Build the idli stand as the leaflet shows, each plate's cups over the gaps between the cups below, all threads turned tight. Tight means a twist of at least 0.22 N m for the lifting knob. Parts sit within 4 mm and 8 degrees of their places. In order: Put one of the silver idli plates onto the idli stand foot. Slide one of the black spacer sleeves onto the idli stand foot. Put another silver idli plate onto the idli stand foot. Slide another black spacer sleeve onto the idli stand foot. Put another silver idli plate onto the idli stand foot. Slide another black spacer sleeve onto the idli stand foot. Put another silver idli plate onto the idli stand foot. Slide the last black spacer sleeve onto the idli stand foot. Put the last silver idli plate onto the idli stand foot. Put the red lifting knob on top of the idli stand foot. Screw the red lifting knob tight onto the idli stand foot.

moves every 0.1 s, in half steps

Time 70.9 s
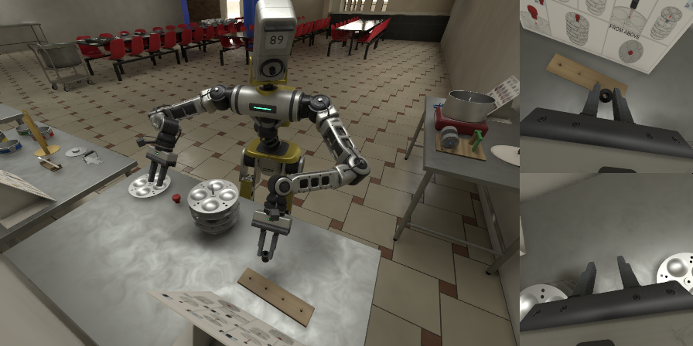C537 R402639423470583453417500555040e385611510 L503656357478578442406500535023e580620417

L429464584500530500500
L427466585500530500500
L429466586500530500500
L429466586500530500500
L429464586500530500500
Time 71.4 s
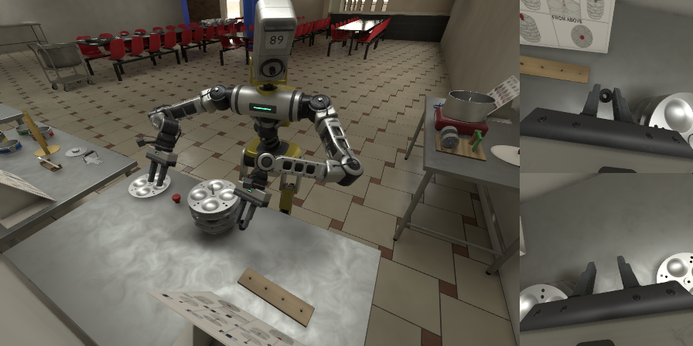C537 R402638423470583453417500555040e385611510 L484647380464578450420501559023e573619415

L429466586502530500500
L431466586502530500500
L433466586500530500500
L435466585500528500500
L438468581500524502500e441480495
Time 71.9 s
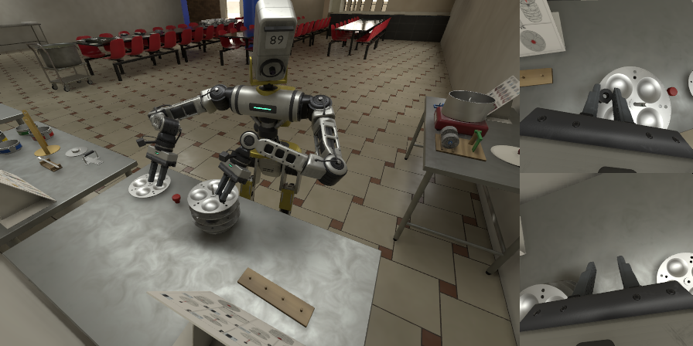C537 R402638423470583453417500555040e385611510 L464636406451579463441501581023e558617413

L448472567500518502500e447482498
L460478551500510500500
L473484537500504500500
L484488525
R500500500 L488492516502502502500
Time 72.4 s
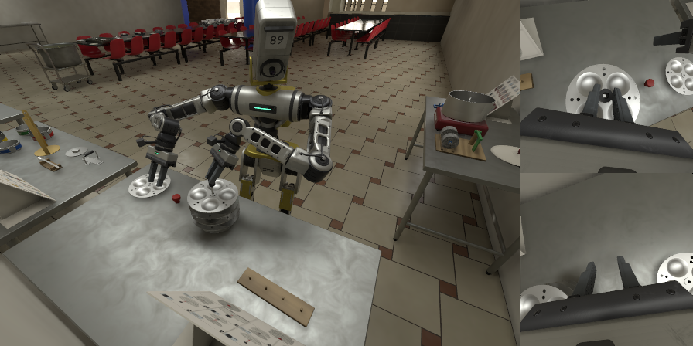C537 R402638423470583453416500555040e385611510 L454631418447578467448501586023e546613413

L496498503
hold
hold
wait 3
L502500498
hold
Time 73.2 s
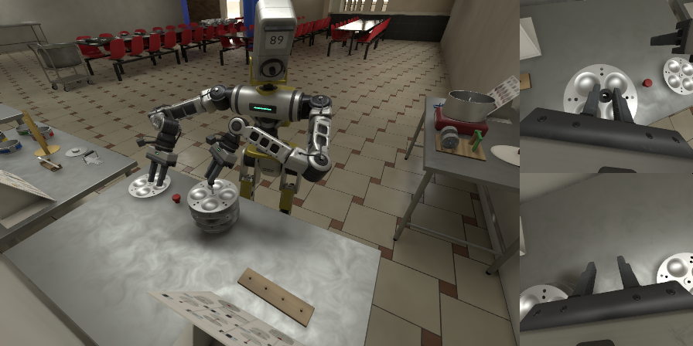C537 R402638423470583453416500555040e385611510 L454631419447579468448500586023e546613413

hold
hold
L498504502
L497506505
L497510505
L498514502
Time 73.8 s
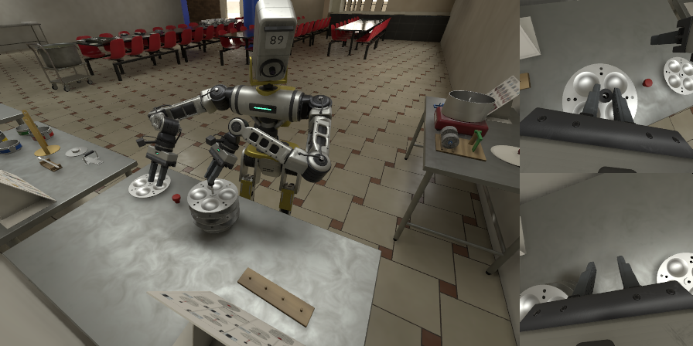C537 R402638423470583453416500555040e385611510 L453631419447578468448500586023e546614414

L500530500
L500544500
L500544500
L500536500
L500526500
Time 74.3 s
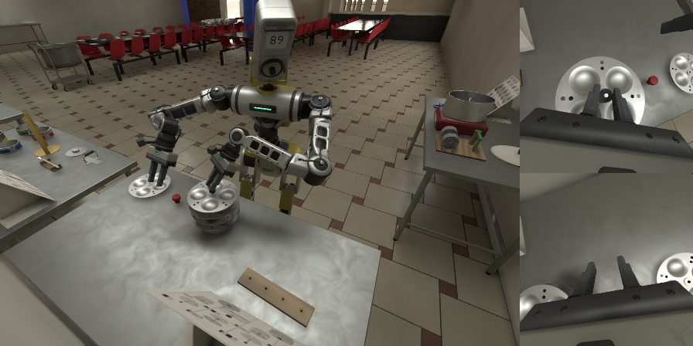C537 R402638423470583453416500555040e385611510 L453641420447579468448500586023e548619415

L500516500
hold
L500502500
hold
hold
R482506511500504502500 L500502500500500500511
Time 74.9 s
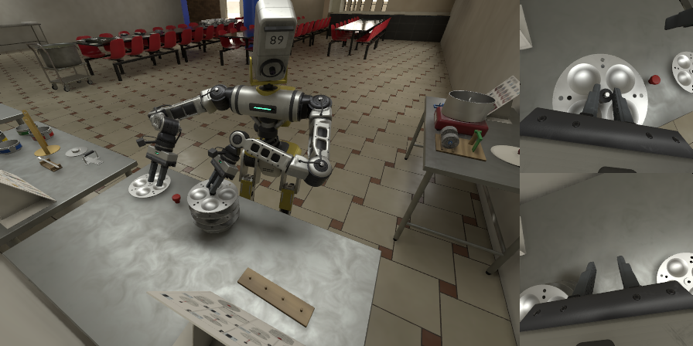C537 R402639423469583453417500555040e385611510 L453643420447578468448500586023e548620415

R459512525500510502500
R441516536498522500500 L500500500
R433516539498532500500
R435520537498538502500
R439524538498540502500 L502496500
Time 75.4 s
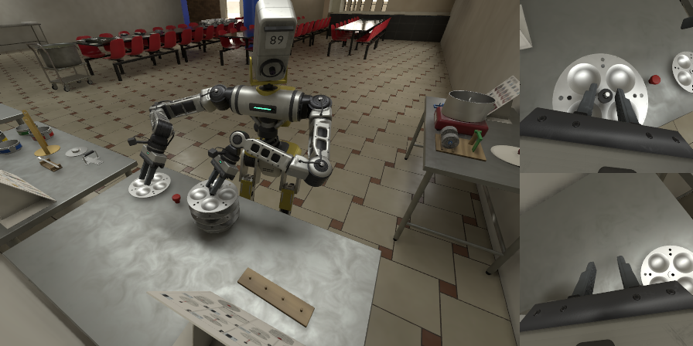C537 R386643433457582462433500575040e383609520 L453643420447578468448500586034e549620415

R446528541498540502500 L511482506
R450530544498538502500 L522462511500500498503
R459536547500538502500 L532438511500502498500
R464540550500540502500 L541422504502504498505
R470542551498540502500 L549416490502508498500
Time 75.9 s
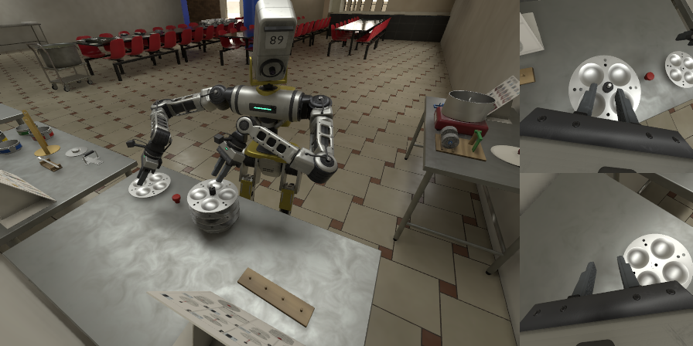C537 R375652444446581477461500592040e383608525 L460631421447579469450500586034e551614413

R474542553498538502497 L551418478503510495506
R476542554500538502497e501498508 L546432474503510495500
R480544554501540504500e501502504 L541448475501508496500
R482544553501540504500 L531464481
R485546555500538502500 L524478486502502498500
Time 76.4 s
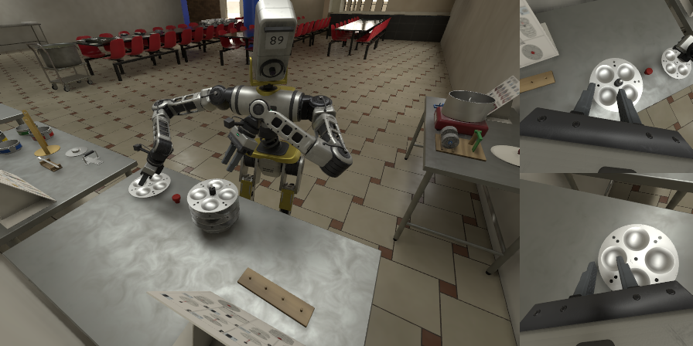C537 R369664460439579500500500600037e384609528 L472614415448581474456500590040e560606410

R486544553500536502500 L513490492
R488540549500532502500 L505496495500500500500
R489538544500526502500
R491534542500520500500
R493528534500514500500
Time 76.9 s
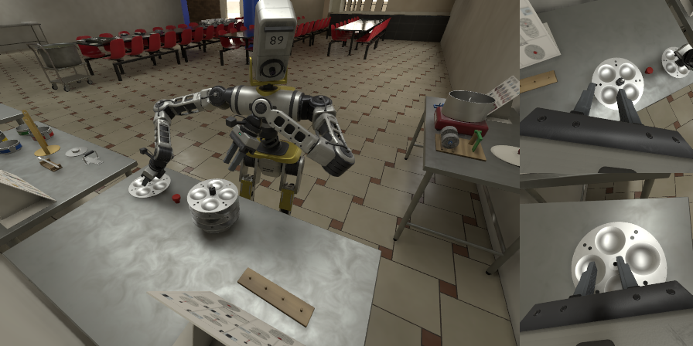C537 R365675472440578515525500597037e384610531 L474613414448581475457500590040e562605410

R496520523
R498512512
hold
hold
hold
R500502502500498500500
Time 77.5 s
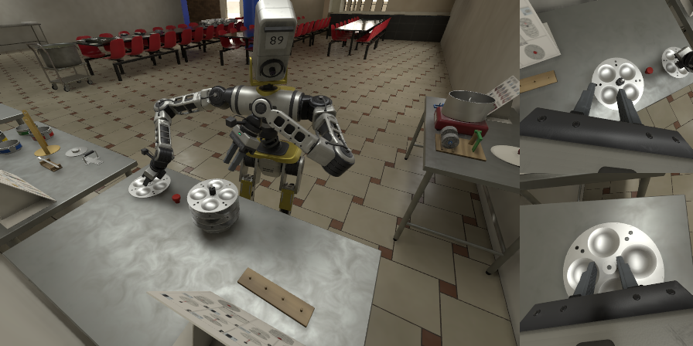C537 R365677474440578516526500597037e384609532 L473613414448581475457500590040e562605410

R501502504500496500500
R501504504500494500500
R501504504500494500500
R501504504
R500506502500498500500
